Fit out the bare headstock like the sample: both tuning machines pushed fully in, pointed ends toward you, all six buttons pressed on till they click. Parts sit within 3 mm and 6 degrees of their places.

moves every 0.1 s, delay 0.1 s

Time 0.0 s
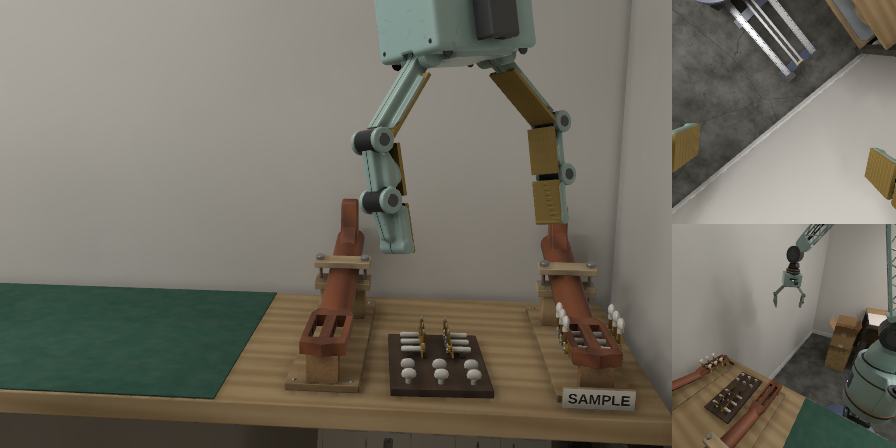C512 R528546447513598485582498557176e423393474

hold
R500498500
R500494500e500494500
R500487500e500487500
R500481500e500481500
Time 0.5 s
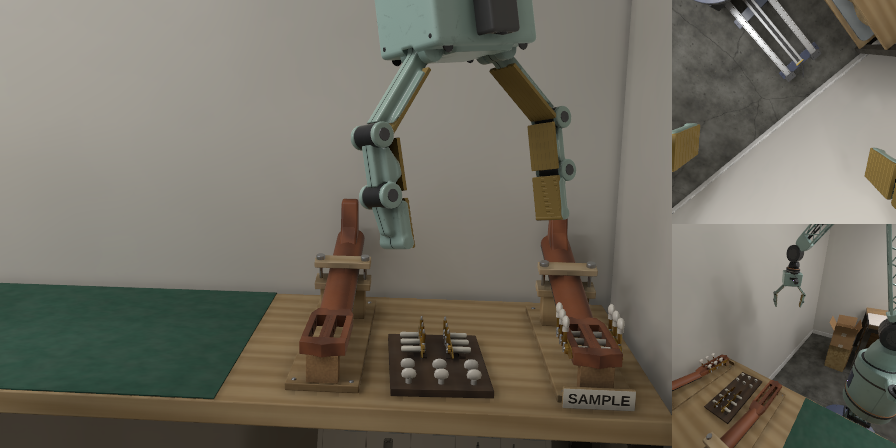C512 R528544447513598485582498557176e423392474

R500476500e499478500
R500473500e498477500
R500476500e499478500
R500479500e500479500
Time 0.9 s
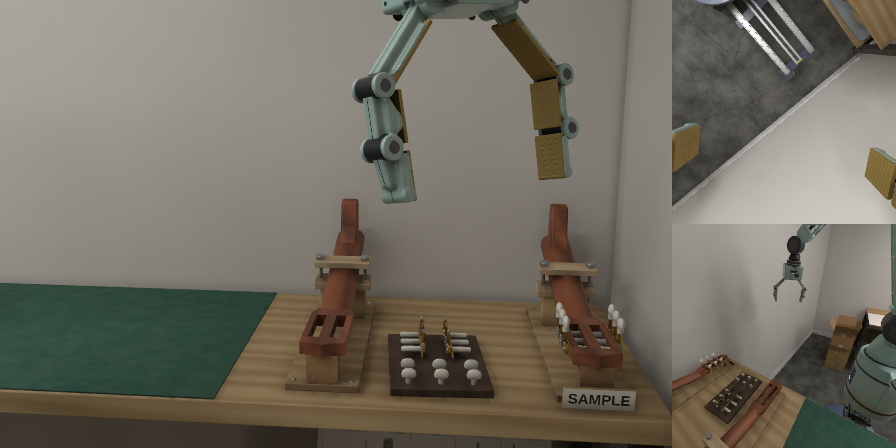C512 R529533447513598485582498557176e422383474

R500480500e501479500
R500479500e500478500
R500479500e500478500
R500479500e500478500
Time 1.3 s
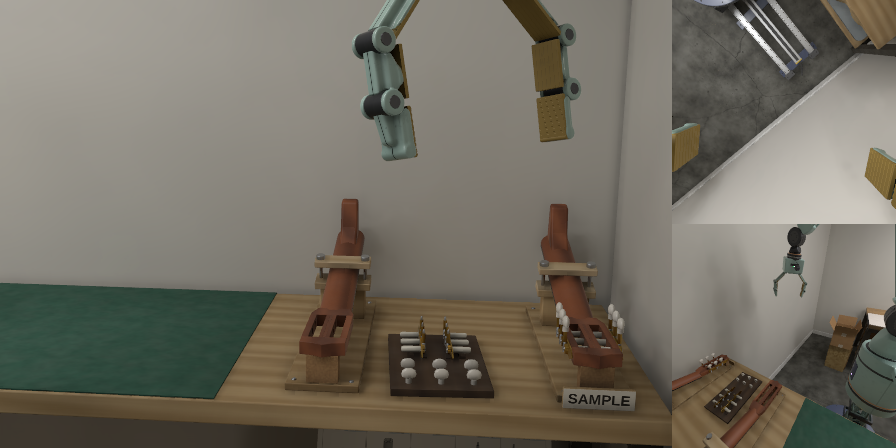C512 R529525447513598485582498557176e422375474

R500479500e500478500
R500479500e500478500
R500479500e500478500
R500478500e500478500
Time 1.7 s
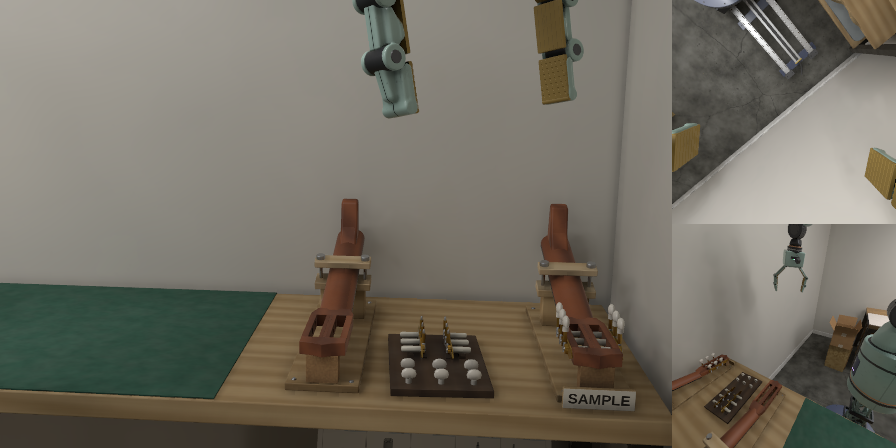C512 R529516447513598485582498557176e422366474

R500478500e500478500
R500479500e500478500
R500482500e502479500
R500487500e504482499
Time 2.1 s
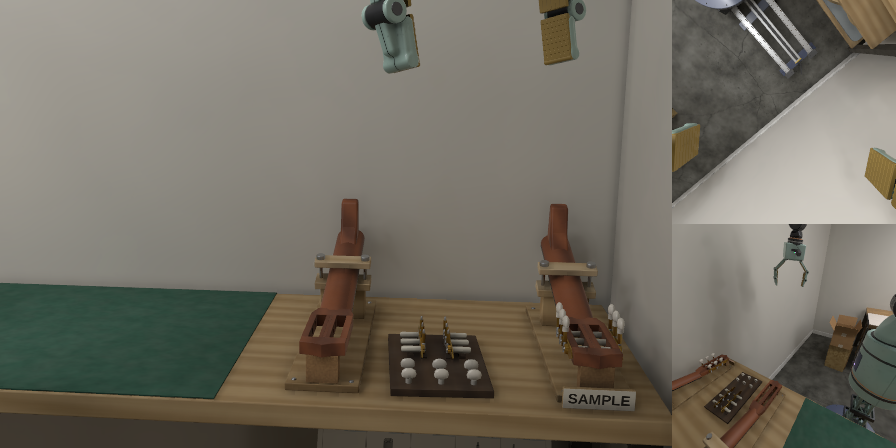C512 R528507447513598485582498557176e422356474

hold
hold
hold
hold
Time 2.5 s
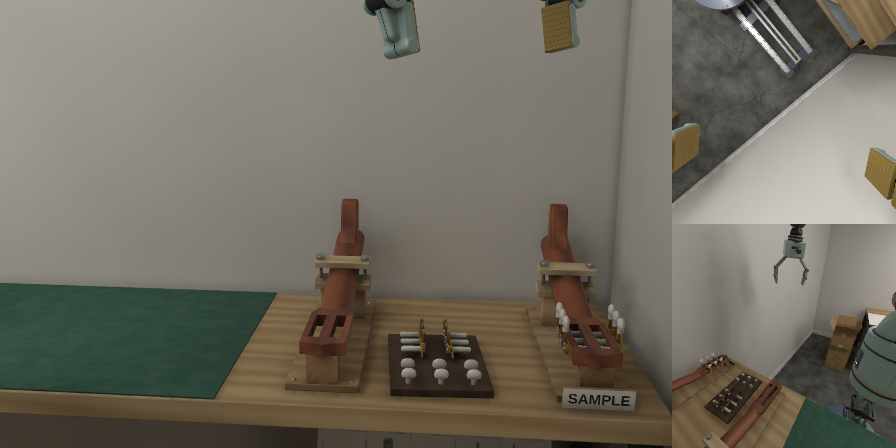C512 R528505447513598485582498557176e424352474

hold
R501503508501500500460
R501507518502501500460
R502512529505504499460
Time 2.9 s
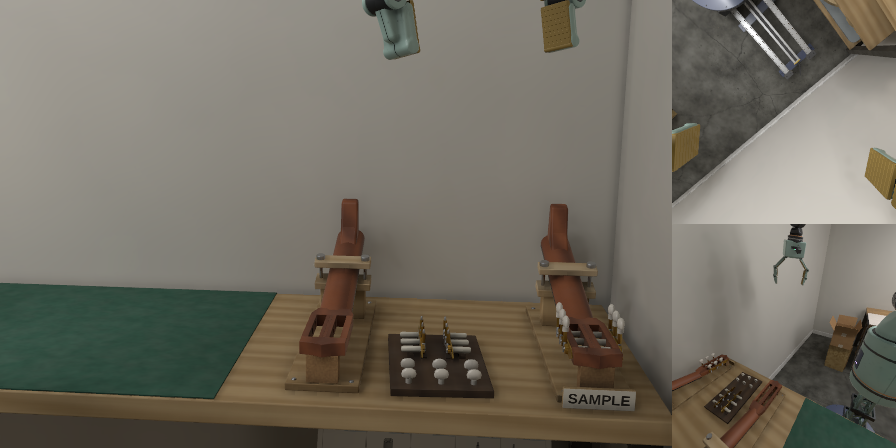C512 R529505449513598486582497557176e424352474

R503515538508507498460
R503519546512512497460
R504522555515517496460
R504524559517521496465
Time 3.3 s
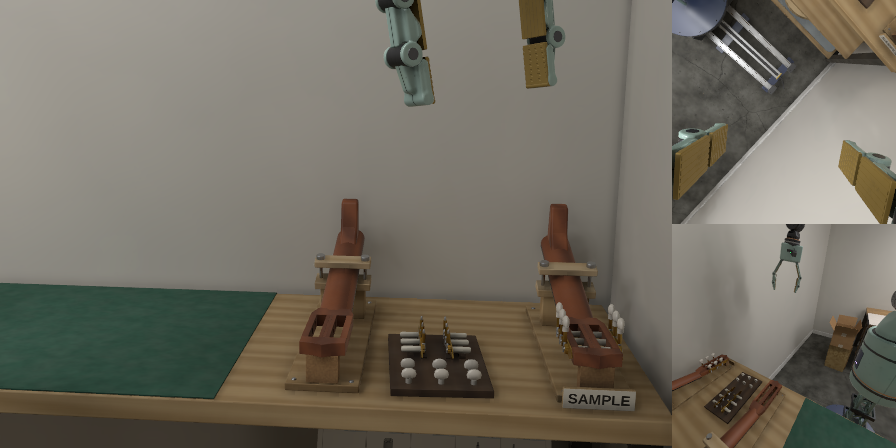C512 R530512466515599496589489545122e427353477

R505525560517522496500
R505525560517523497500
R504525561516523498500
R504524560515522499500
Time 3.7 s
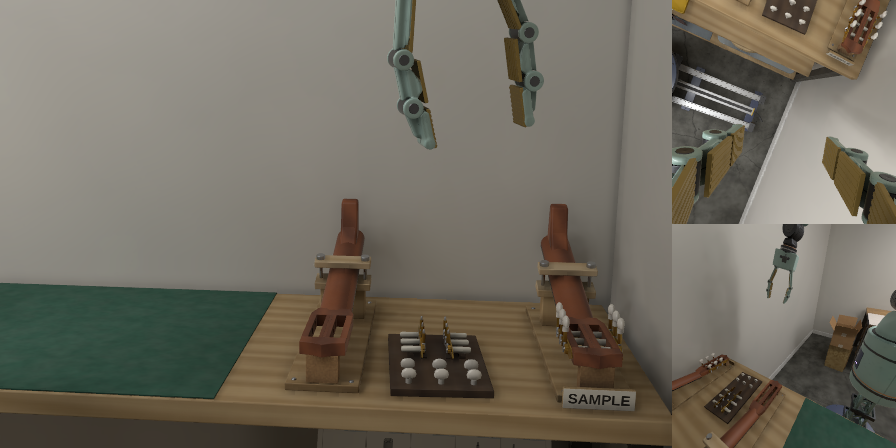C512 R532523490521597510597478510094e432355481

R504524560514522500500
R505524560514522501500
R504525560513522501500
R504524560511521501500
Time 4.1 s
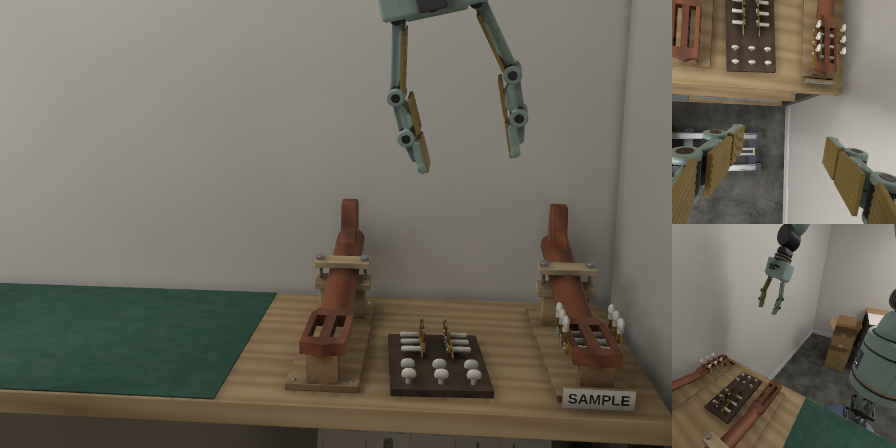C512 R534533515525595519595480475094e440359490

R504524561510521501500
R505524561509521501500
R505524560509521501500
R505523560508521501500
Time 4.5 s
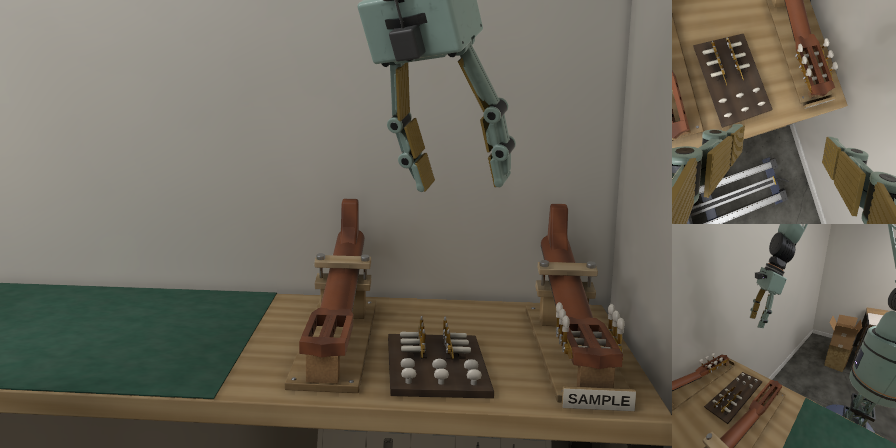C512 R536544540530593521582486445094e449365503

R506522560507521501500
R507521562506522500500
R507520562506522500500
R506520562506522500500
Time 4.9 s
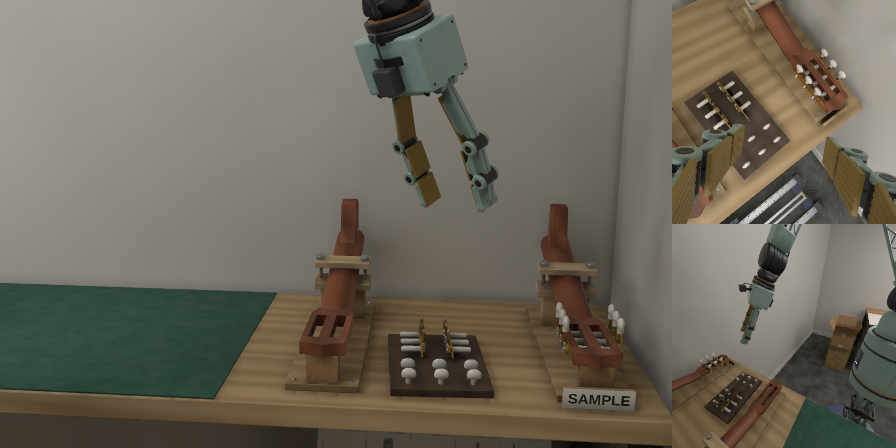C512 R538555564535592518561492421094e456373521

R508520562506522500500
R508524561505523500500
R508528558505523500500
R507537552505524500500
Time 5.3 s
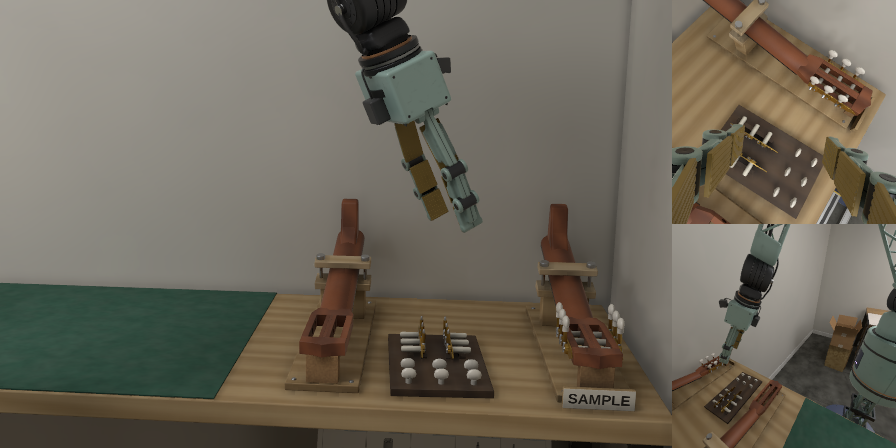C512 R540567588539591511532498405094e460384543

R506544544504524501500
R505551533502521501500
R504553523501516501500
R503549512500508501500
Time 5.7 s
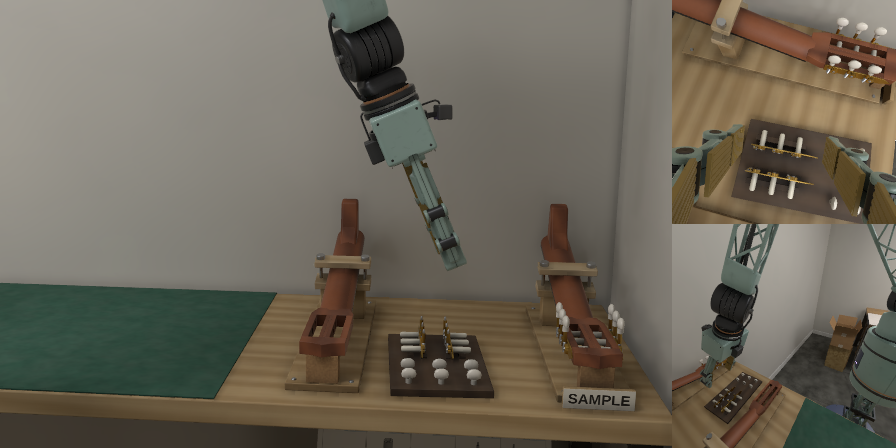C512 R541586603539592501500501400094e465402564

R502541506500502501500
R502530502500500501500
R501521501
R501511501
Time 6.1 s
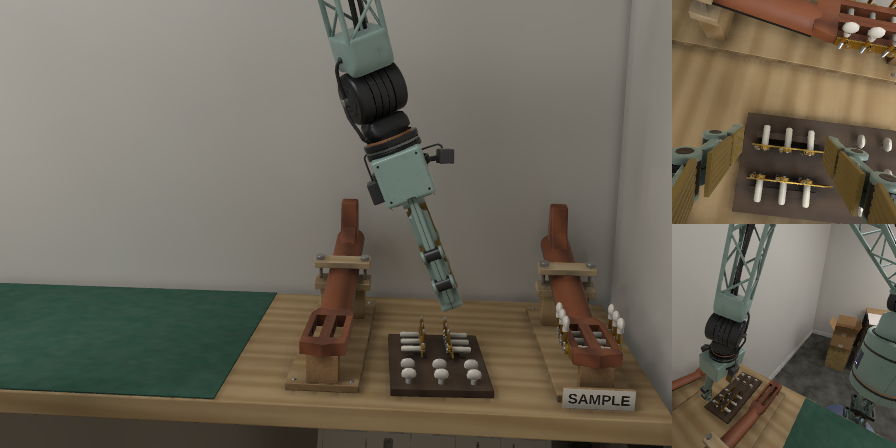C512 R542602606537593498494500400094e471417573

R501503500500499500500
hold
R500500500500500500500
hold
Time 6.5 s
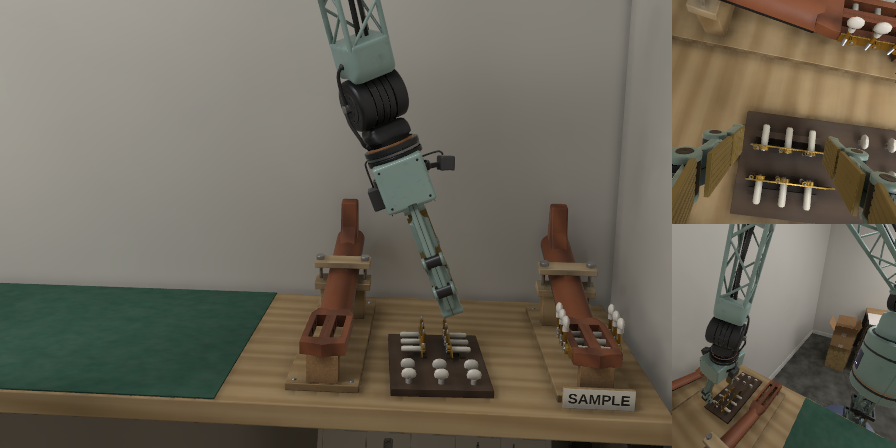C512 R542604606537593498495500400094e472419574

hold
R499508500
R497517500500499500500
R497524501
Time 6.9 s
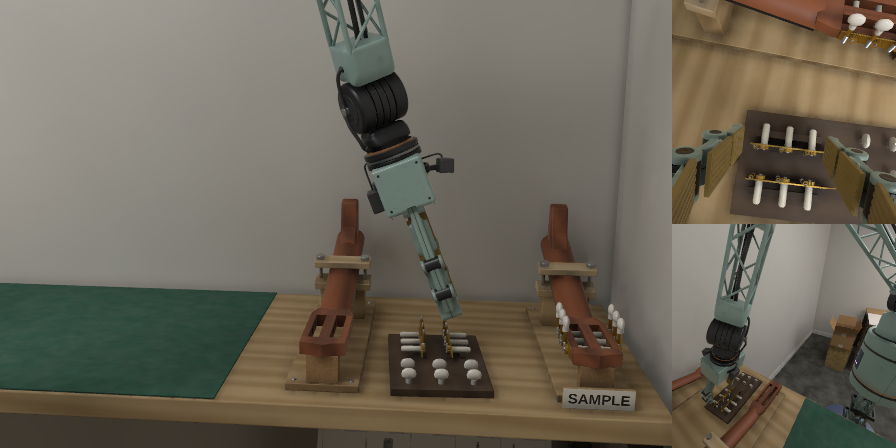C512 R541606606537593498495500400094e473420574

R498523501
R499518500
R500512500
R500505500
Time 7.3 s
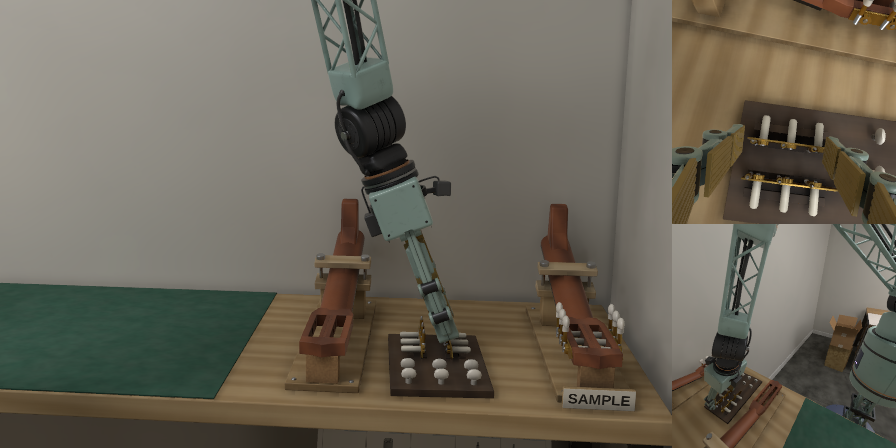C512 R540615606537593498496499400094e475427577

R500501500
hold
hold
R500500500500500500460
R500500500500500500460
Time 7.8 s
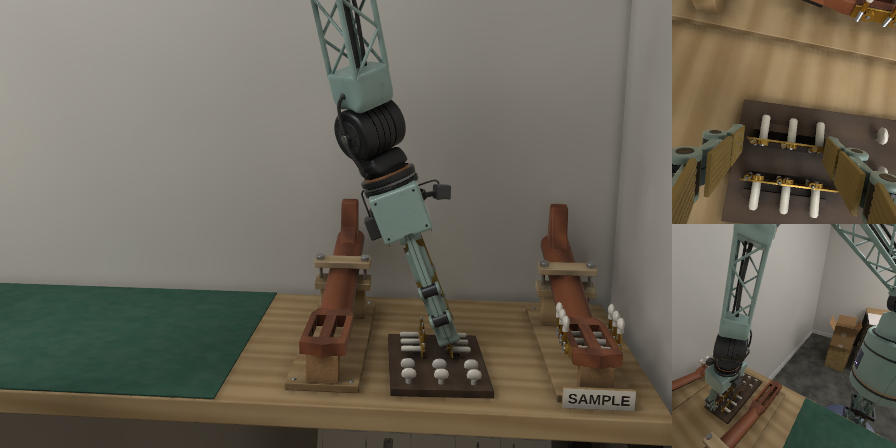C512 R541616606537593498496500400094e476428578

R500500500500500500460
hold
R500500500500500500460
R500500500500500500490
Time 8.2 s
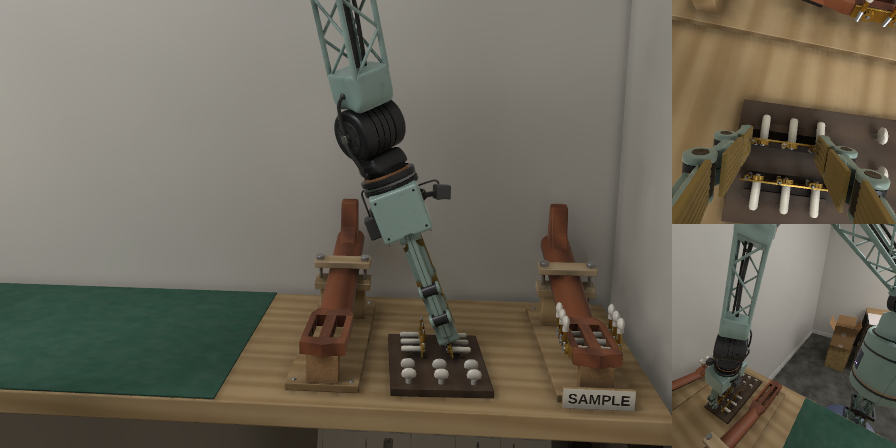C512 R541616606537593498496500400075e476428578

R500500500500500500490
R500500500500500500490
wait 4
R500495500
R500489500
R499478500
R497470500
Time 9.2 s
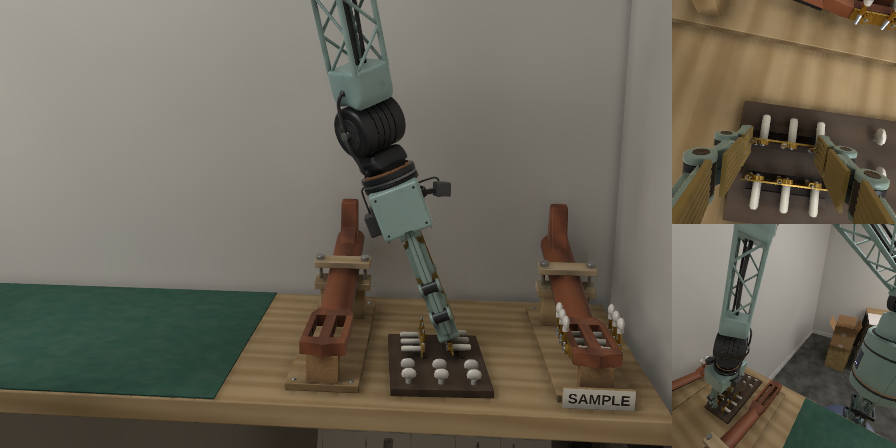C512 R541613606537593498496500400074e474424576

R489462497
R480460494500501500500
R465467491
R452479488499502501500
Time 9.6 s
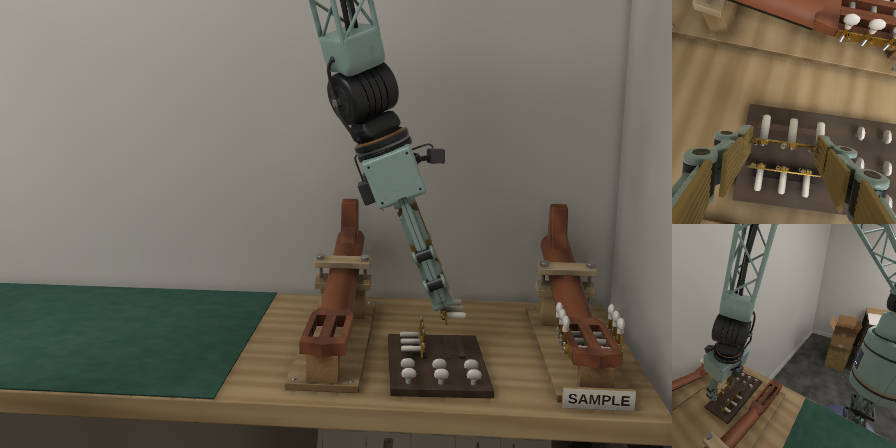C512 R537599605537593499496501400074e468413573

R441491486
R436499483498502501500
R433502482498502501500
R432503482
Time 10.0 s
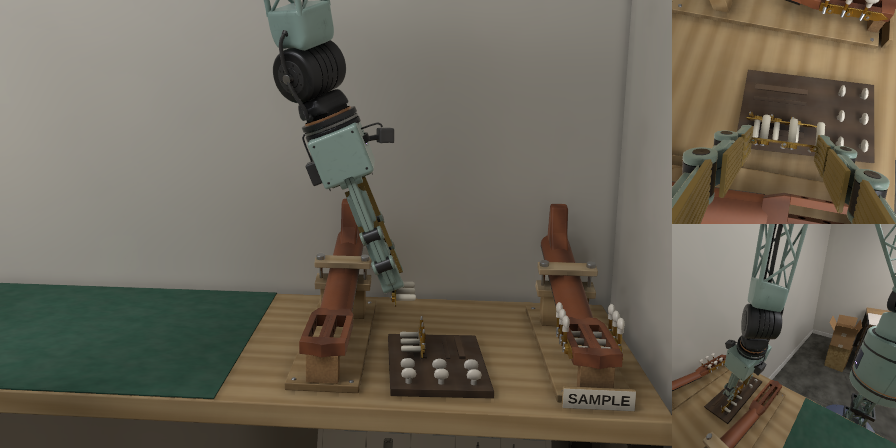C512 R514592600538592499494501400074e456403574

R433503482498502502500
R434504482499503502500
R442505484
R452508486
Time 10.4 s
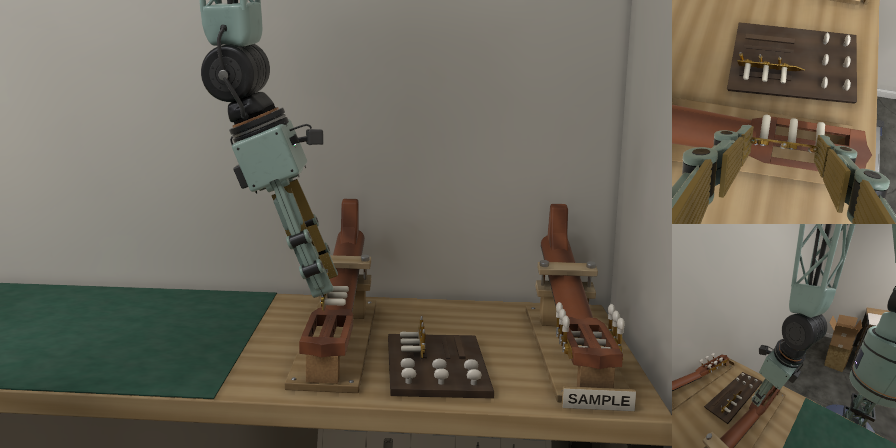C512 R487593594538592498491501400074e443398580

R467518490498501502500
R480527494
R491528497
R497521500
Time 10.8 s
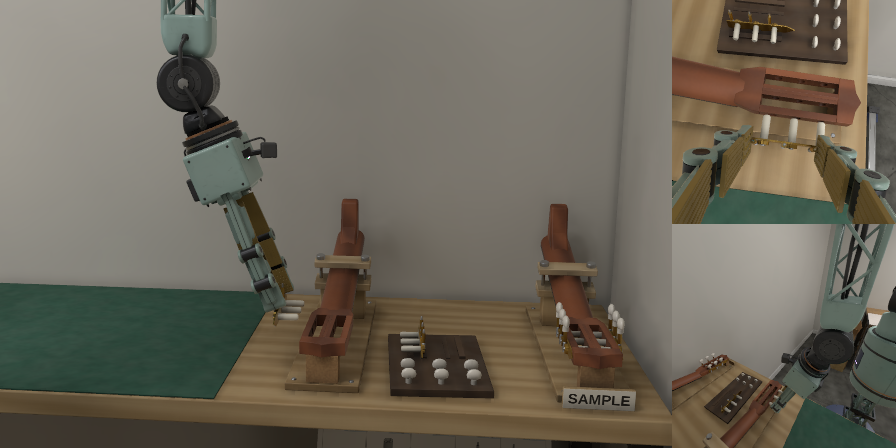C512 R472599590538593496490500401074e438403589

R499511500
hold
hold
hold
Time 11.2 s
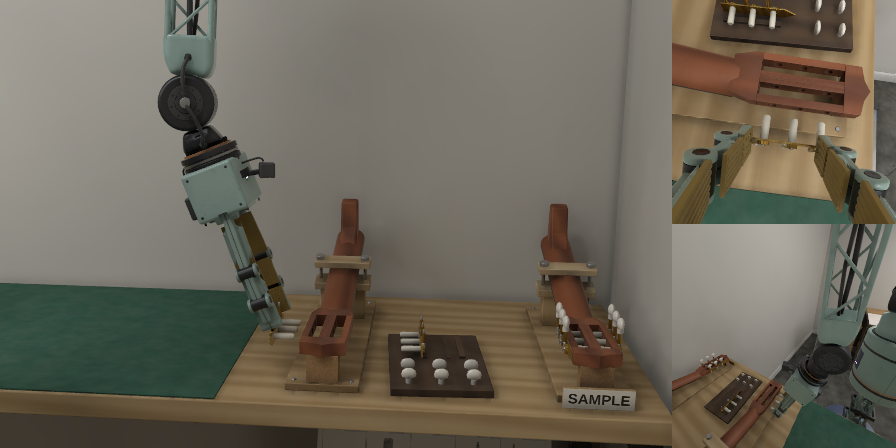C512 R471605590537593496490499401074e440408593

R505500498
R509500496
R510500496
R508500498
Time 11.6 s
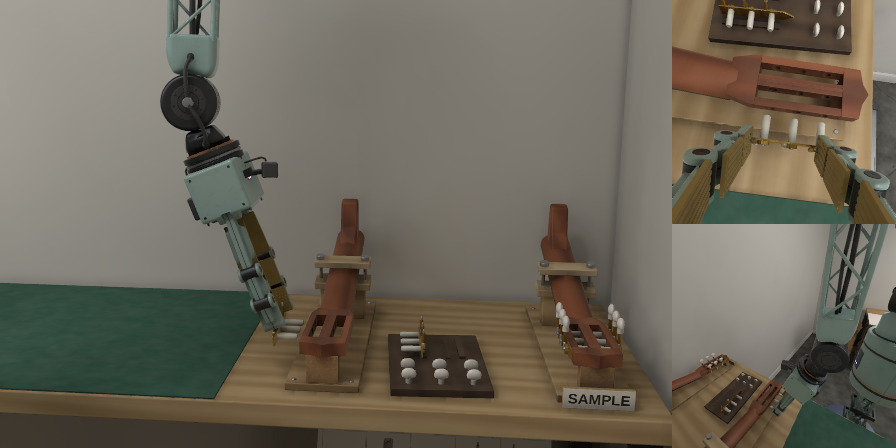C512 R473605589537593496490499401074e441408591

R506499500
R505499500
hold
R501500500500500499500
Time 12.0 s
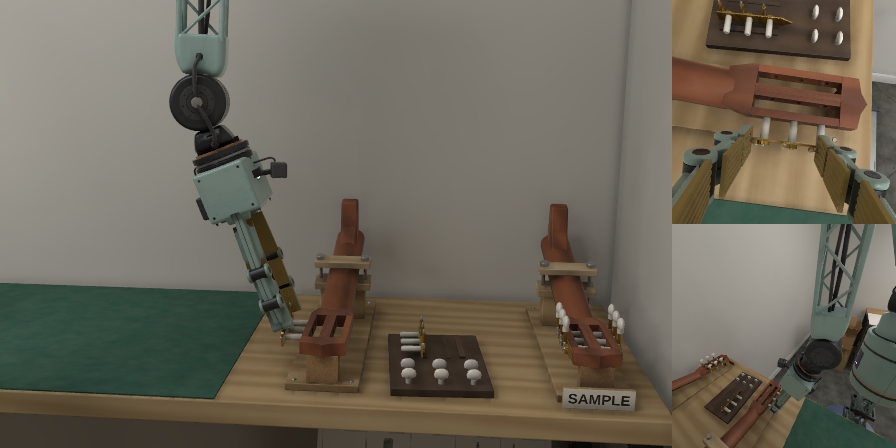C512 R476605588536593496490500401074e444408590

hold
hold
R503500500
R506500499
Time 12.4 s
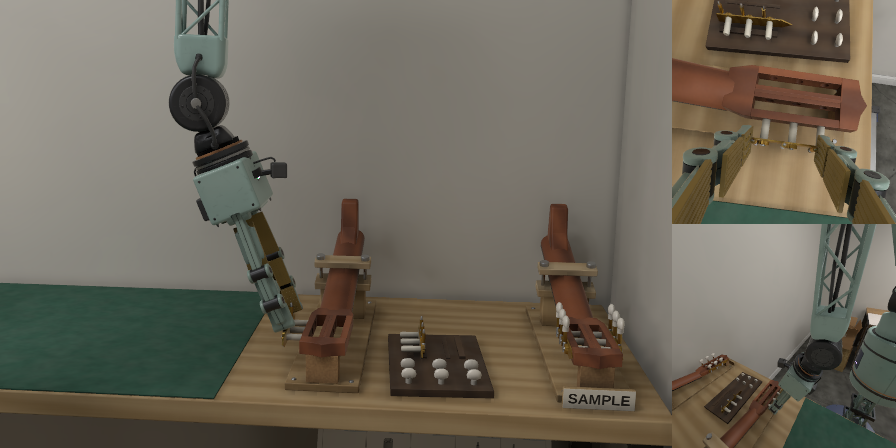C512 R476605588537593496490500401074e444408590

R509500499
R511500499
R511500499
R509500499
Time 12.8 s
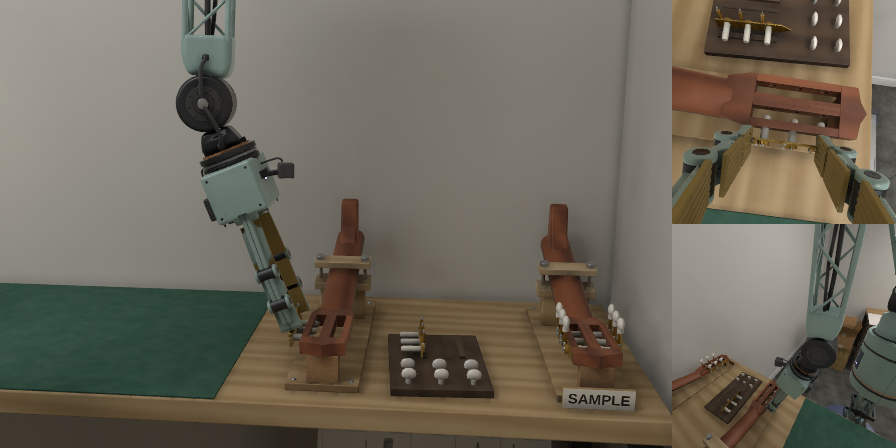C512 R480605588537593496490500401074e446408588

R506500499
R505500500
hold
hold
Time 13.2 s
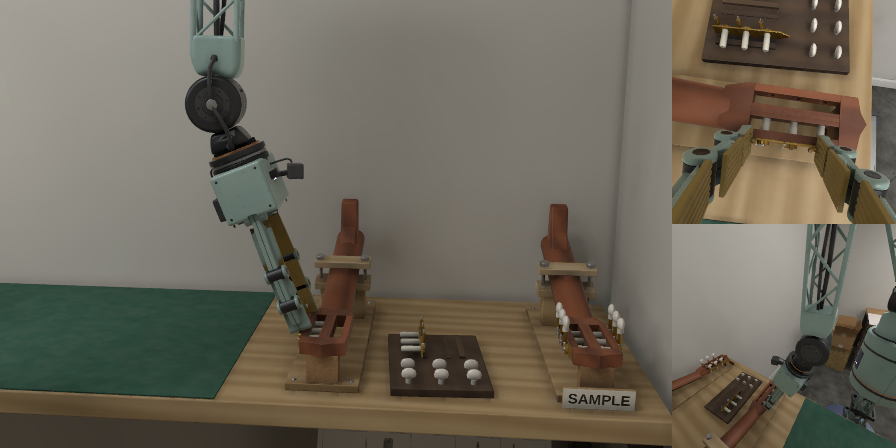C512 R482605588537593496490500401074e448409587

R502500500500500500519
hold
hold
hold
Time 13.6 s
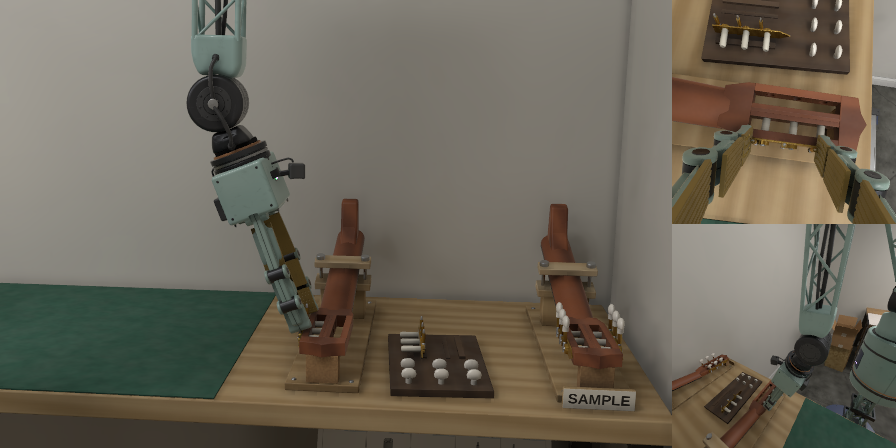C512 R483605588536593496490500401079e448408586

hold
hold
R500499500
R499494500
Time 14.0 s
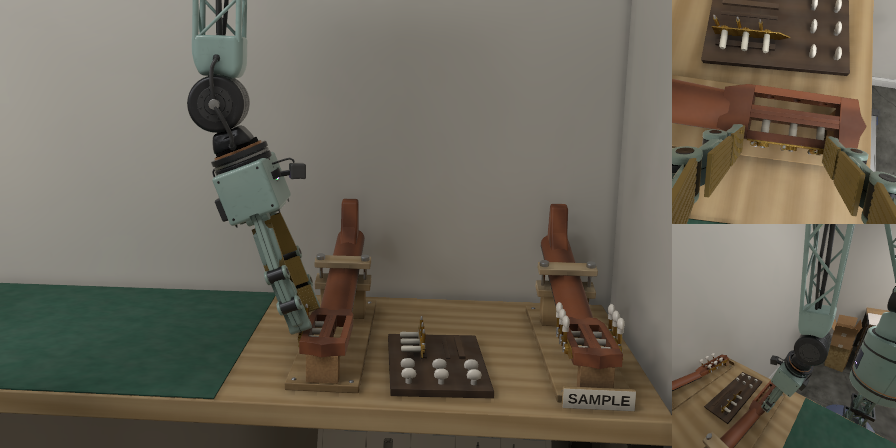C512 R483605588537593496490500401094e449409586

R499488500
R498484500
R499484500
R499490500
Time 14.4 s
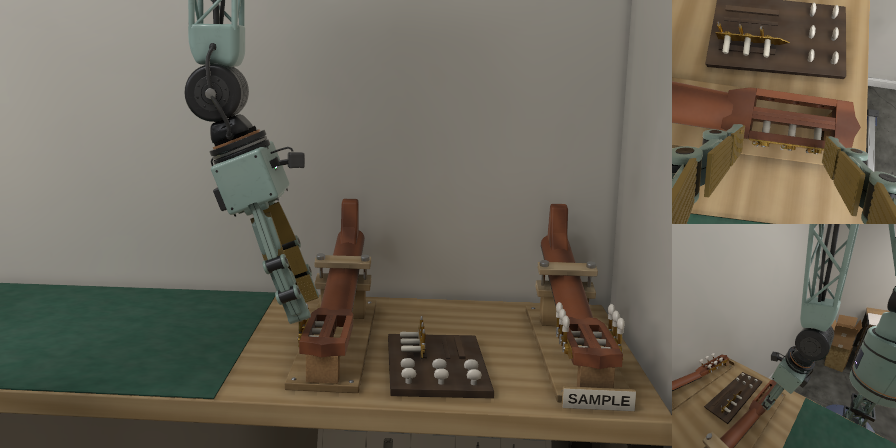C512 R483600588537593496490500401094e446405584

hold
hold
R505495502
R512490504
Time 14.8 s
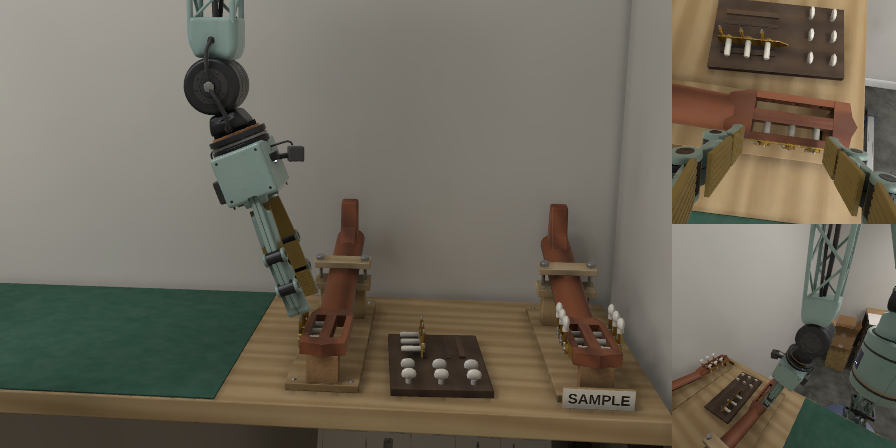C512 R483598588537593496490500401094e445402582

R524490509
R536495513500499500500
R547498518500498500500
R554499520501498500500
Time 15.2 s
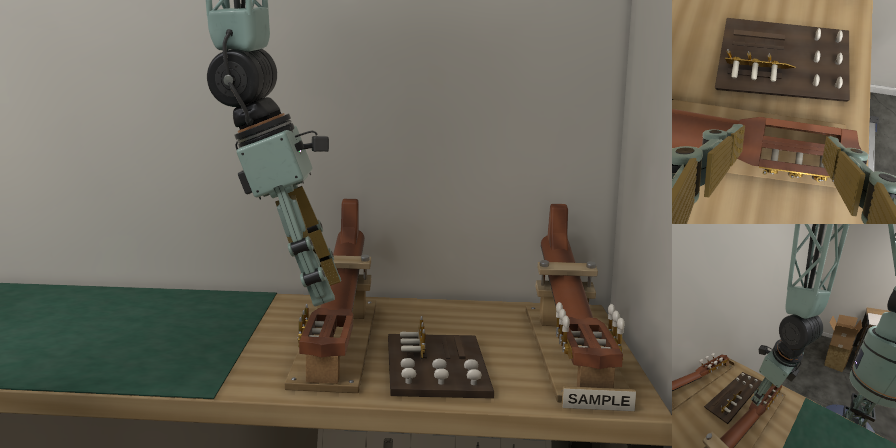C512 R494595592536593496491499400094e448400579

R557499521501498500500
R558500521501498499500
R555503521501498499500
R551507520501498499500
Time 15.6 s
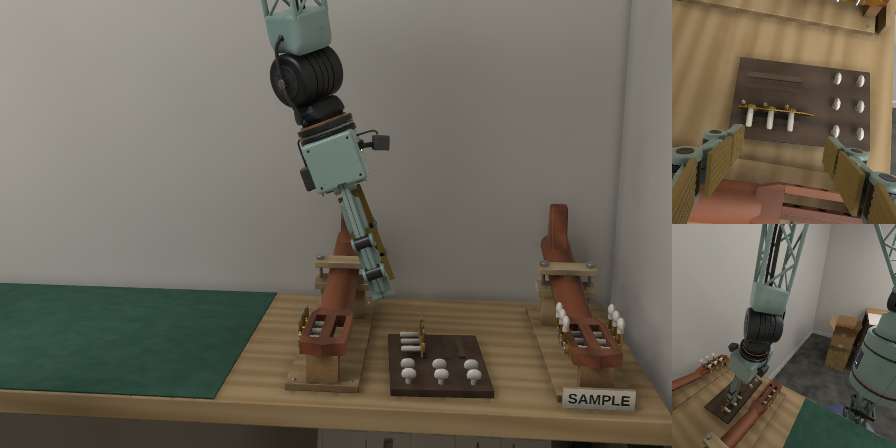C512 R517596600535594497493499400094e458405574

R541514516501498498500
R528520511501498498500
R516520506
R507516503
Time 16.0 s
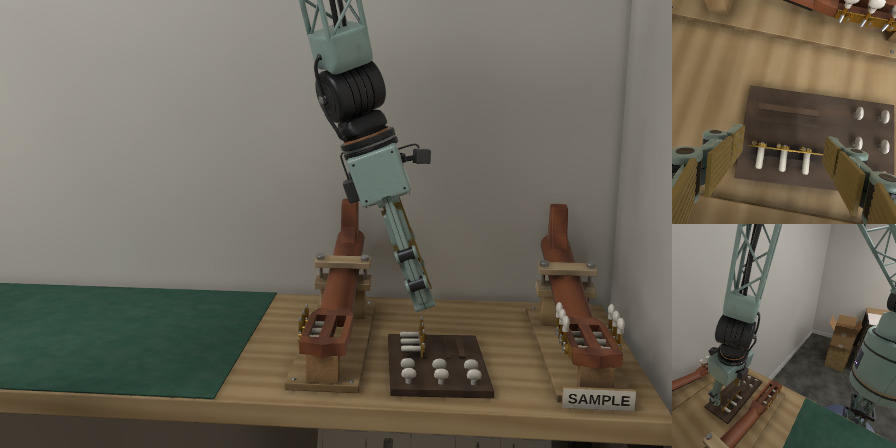C512 R532603605534594497495499400094e467414575

R502508501
hold
hold
hold
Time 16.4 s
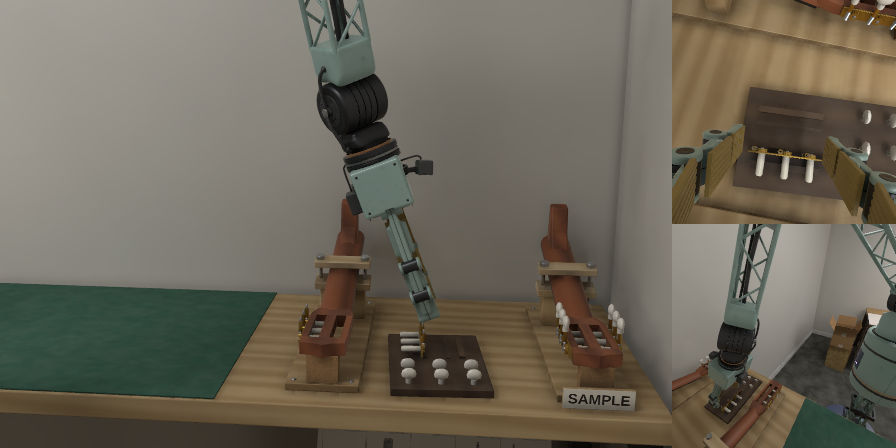C512 R533606606536593498496500400094e469418576

R500507501
R500514502
R500518502
R500516501
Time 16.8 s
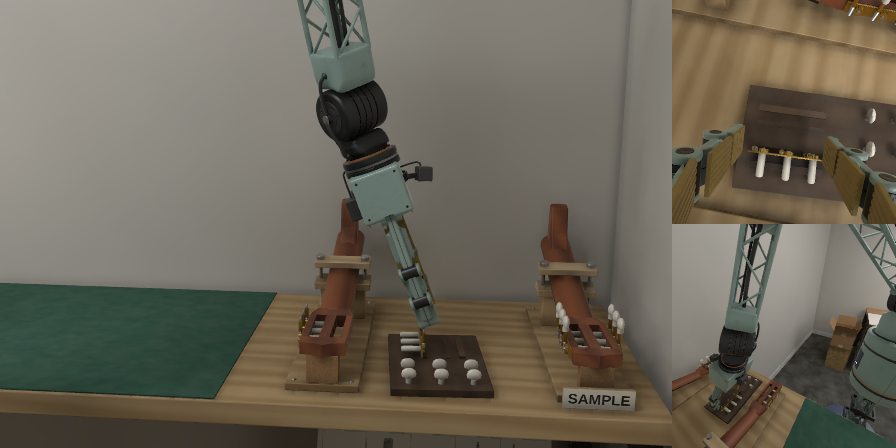C512 R533609606536593498496500400094e470420577

R500513499
R500509500
R500505500
hold
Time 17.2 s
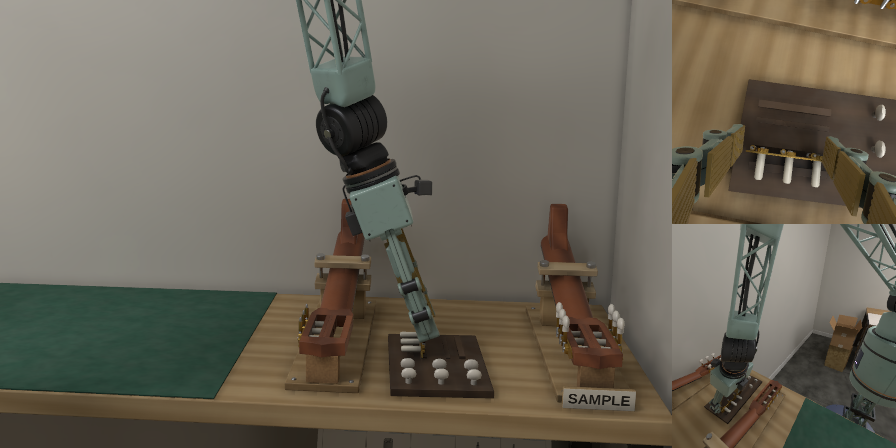C512 R533614606536593498496500400094e472425579

hold
hold
R500500500500500500460
R500500500500500500460
R500500500500500500460
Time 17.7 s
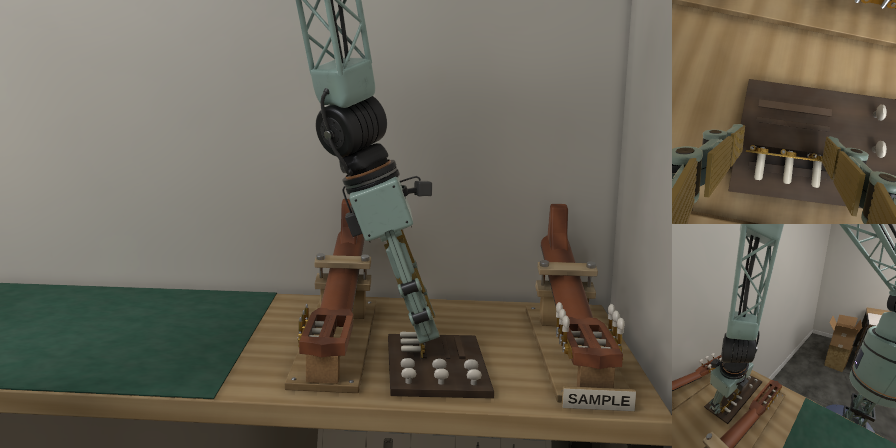C512 R533614606536593498496500400091e472425579

R500500500500500500460
R500500500500500500460
R500500500500500500490
R500500500500500500490
R500500500500500500490
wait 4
R500495500
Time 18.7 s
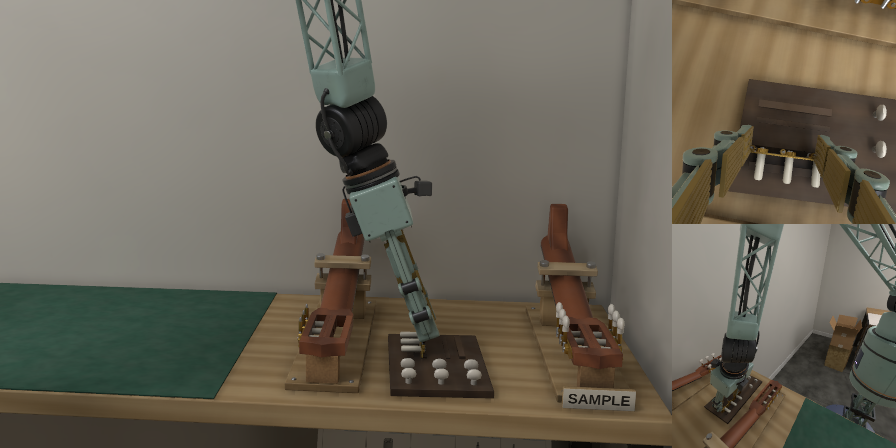C512 R533614606536593498496500400074e472425579

R499489499
R497481497
R495476494500501500500
R488478486
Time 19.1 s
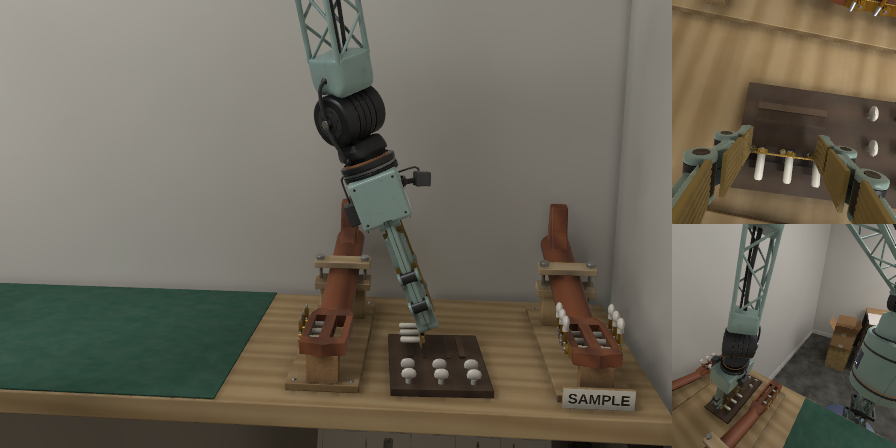C512 R532609606537593499496500400074e471421578

R480485476499502500500
R473493468500503500500
R468498463499503501500
R470501465499503501500
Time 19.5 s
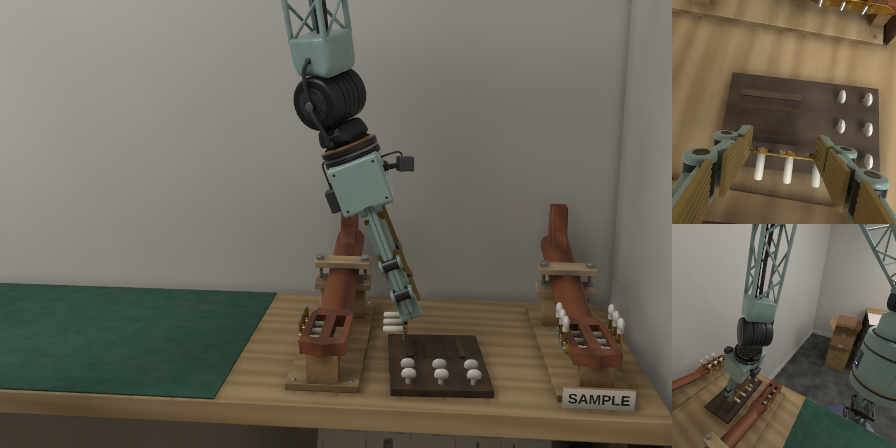C512 R523603596537593498493501400074e467413574

R476502471
R484502480498502501500
R490502487
R495502494
